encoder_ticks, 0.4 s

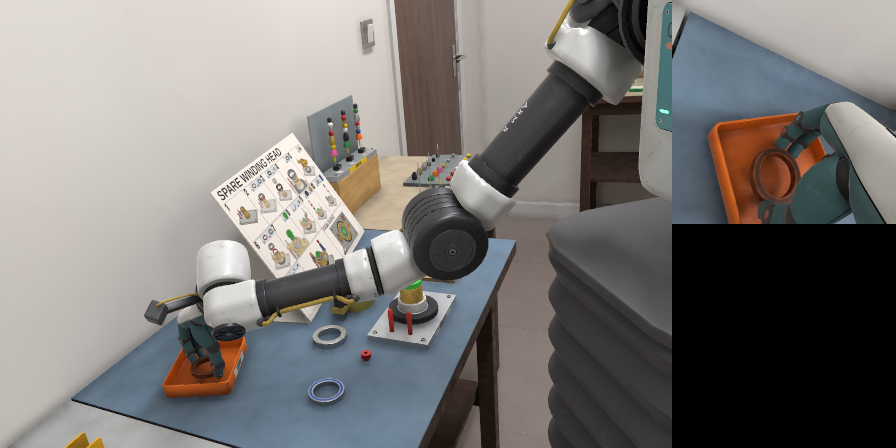R joints 35 8 47 -27 -62 63, 589 -396 31, 0 -1 -100, 53 -85 1, 50, tips 15 14 124, 24 79 125, 6 79 126, -10 42 56, -22 42 51. Torso joints 440. Base. Camera 426 442 567, -9 -93 -37, -98 15 -13
2449,2140,2584,1746,1345,2762,50,15,14,124,24,79,125,6,79,126,-10,42,56,-22,42,51,440,0,0,2048

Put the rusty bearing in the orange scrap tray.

2452,2140,2555,1738,1370,2777,35,16,24,123,23,73,125,6,73,124,-10,42,56,-22,42,51,440,0,0,2048
